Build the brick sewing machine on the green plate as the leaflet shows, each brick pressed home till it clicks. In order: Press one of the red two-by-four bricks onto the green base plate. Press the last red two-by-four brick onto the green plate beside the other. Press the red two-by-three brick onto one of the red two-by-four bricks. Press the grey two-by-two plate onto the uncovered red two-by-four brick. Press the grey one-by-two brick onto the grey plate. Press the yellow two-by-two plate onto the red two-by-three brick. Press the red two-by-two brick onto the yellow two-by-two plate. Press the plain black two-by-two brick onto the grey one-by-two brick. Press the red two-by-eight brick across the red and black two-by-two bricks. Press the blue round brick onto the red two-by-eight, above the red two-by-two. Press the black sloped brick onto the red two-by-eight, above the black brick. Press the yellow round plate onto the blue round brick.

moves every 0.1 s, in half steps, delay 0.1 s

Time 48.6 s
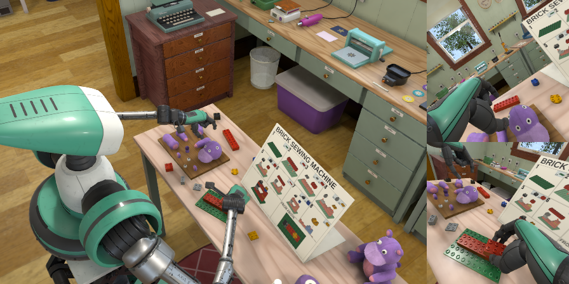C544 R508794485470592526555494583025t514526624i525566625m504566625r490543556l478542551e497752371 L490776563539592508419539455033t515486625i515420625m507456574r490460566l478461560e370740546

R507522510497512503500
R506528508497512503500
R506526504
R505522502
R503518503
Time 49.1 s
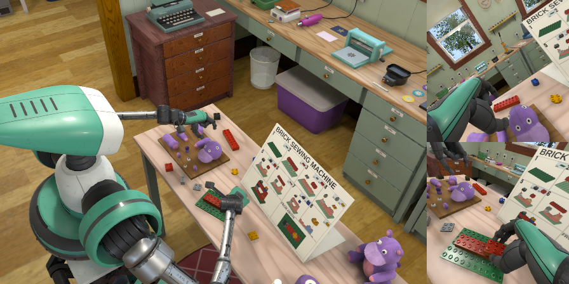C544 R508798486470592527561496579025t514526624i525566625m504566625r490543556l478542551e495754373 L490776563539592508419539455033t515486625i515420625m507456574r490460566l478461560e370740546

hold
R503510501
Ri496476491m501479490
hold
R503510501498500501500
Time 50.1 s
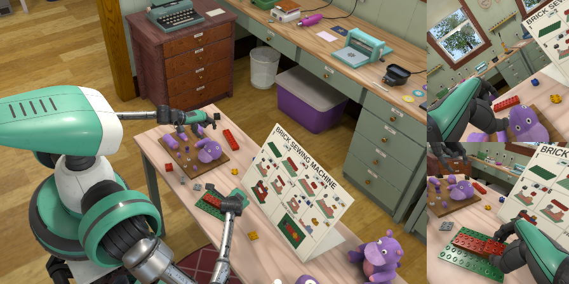C544 R509799486471592527561496579025t515526624i526565625m507566625r490543556l478542551e495755373 L489776563540591508419539455033t515486625i515420625m507456574r490460566l478461560e370740546

R503526501
R503530501
R503534501
Rt505543480i495479492m498480491
hold
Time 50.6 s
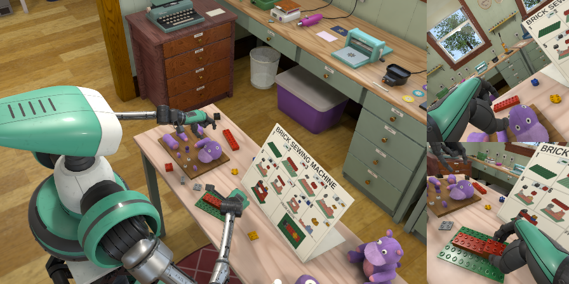C544 R509800486471591528561495579025t516525624i526565625m507565625r490543556l478542551e495755373 L489776562540591508419539455033t515486625i515420625m507456574r490460566l478461560e370740546

hold
hold
hold
R506506504500500500500
hold
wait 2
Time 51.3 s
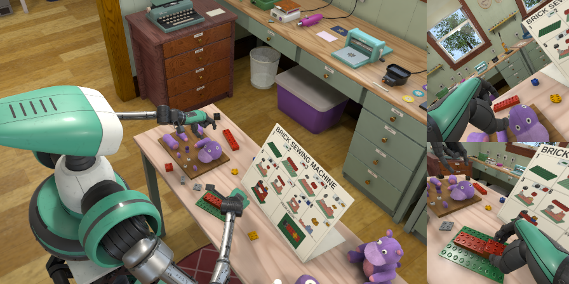C544 R509800487471591528560495580025t515526624i523566625m505565625r490543556l478542551e495755373 L489777563539592508419539455033t515486625i515420625m507456574r490460566l478461560e370740546

hold
R503504503500500500500
hold
R503504503
hold
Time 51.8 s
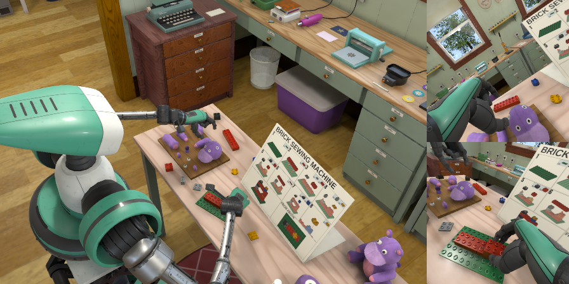C544 R509800487471591528560495580025t515526624i523566625m505565625r490543556l478542551e495755373 L490776563539592508419539455033t515486625i515420625m507456574r490460566l478461560e370740546

hold
Rt502523493i499489497m501489496
Rt499500500i500499500m500499500
Rt500499500i500501500m500501500
Rt500499500i500502500m499502500
Rt500499500i500502500m499502500
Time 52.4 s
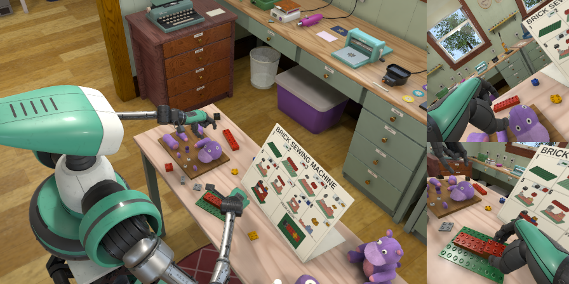C544 R509800487471591528560495580029t515523624i523567626m505567625r490543556l478542551e495755373 L490776563539592508419539455033t515486625i515420625m507456574r490460566l478461560e370740546

Rt500499500i500503500m500502500
Rt500493500i500508500m501508500r500498503l500499503
Rt500491500i500510500m501511500r500497504
Rt500493500m501508500r500498506l501498506
Rt500497500m501504500l500499503
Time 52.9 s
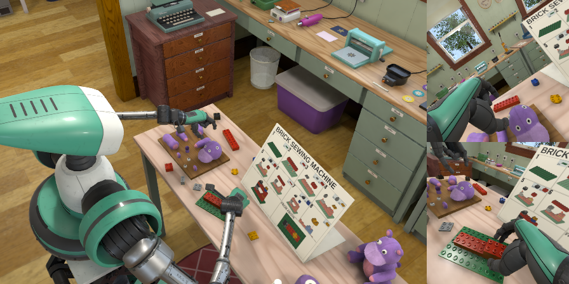C544 R509800487471591528560494580047t515515625i523577626m505577625r490540559l478541553e495755373 L490776563539592508419539455033t515486625i515420625m507456574r490460566l478461560e370740546

Rl500500503
Rr500500502l500500502
R504510500498500501500r500500502
R503518497496502502500t500501500r500500502l501500501
R501514497496502502500r500500502l501500501
R502502499
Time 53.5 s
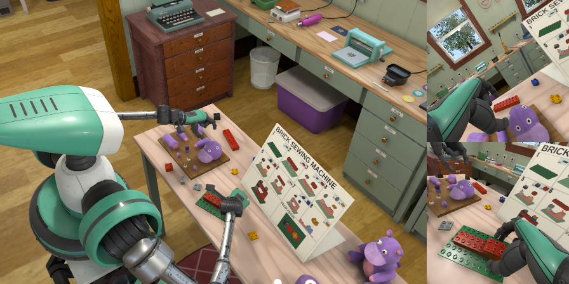C544 R509801486471592527561496579050t515514624i523579626m506579625r490540564l478540558e495755373 L490776563539592508419539455033t515486625i515420625m507456574r490460566l478461560e370740546

R503486503
R503476503l500499501
R505470502
R505468502
R505476502
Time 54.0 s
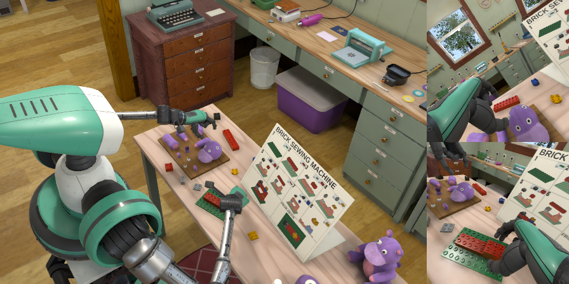C544 R508796486471592527561496579050t515514625i523579626m506579625r490540566l478539559e495754373 L490776563539592508419539455033t515486625i515420625m507456574r490460566l478461560e370740546

R503490503
hold
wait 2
Rt500497501i499504501m500496498
Rt500489501i497513501m499479488
Rt500481500i494521499m499467468
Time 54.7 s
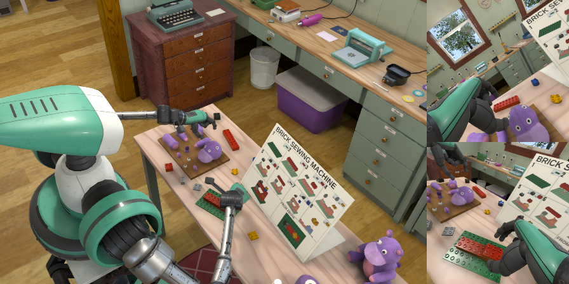C544 R508792486471592527561496579050t515514625i523579626m506579625r490540566l478539560e496753373 L490776563539592508419539455033t515486625i515420625m507456574r490460566l478461560e370740546

Rt500479498i494520497m500473459
Rt500484497i495513497m501487468
Rm501499484
Rm501500492
hold
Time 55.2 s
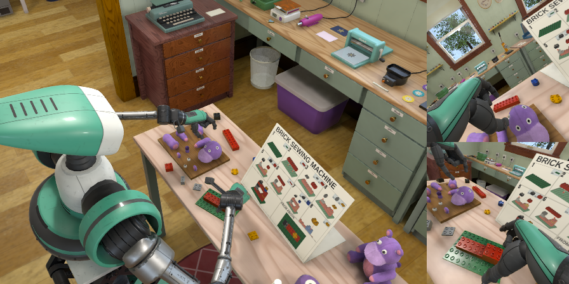C544 R508792486471592527561496579071t515488623i515606624m506544579r490540566l478539560e496753373 L490776563539592508419539455033t515486625i515420625m507456574r490460566l478461560e370740546

R503504503t500508502i500497501
R498504510497496497500t501514502i500492502
R486502519495490493500t501515500i500489502
R473504533491486489500t500512495i500487499
R461504547489482485500t500510489i500489494
